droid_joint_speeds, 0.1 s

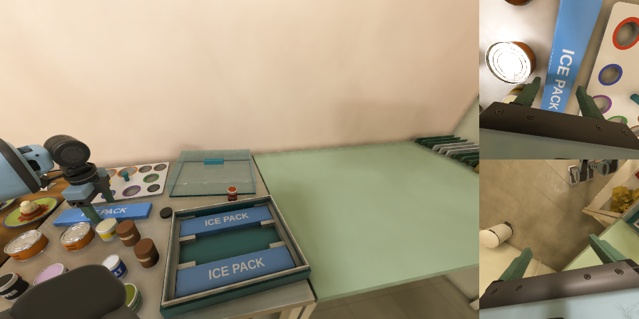R joints 37 126 25 112 136 -101 33, 340 -369 337, 0 0 -100, 0 100 0, 110. L joints 124 106 -95 108 88 -88 -51, 322 598 35, 0 1 -100, 81 59 0, 70. Torso joints 348. Base. Head 30 32. Camera 212 44 450, 74 42 -53, 49 -87 0

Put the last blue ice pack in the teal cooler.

[0.01, 0.00, 0.00, 0.00, 0.00, 0.00, 0.00, 0.00, -0.06, 0.00, -0.08, 0.01, -0.03, 0.14, 0.01, 0.37, 0.000, 0.000, 0.000, 0.00, 0.00, 0.00]
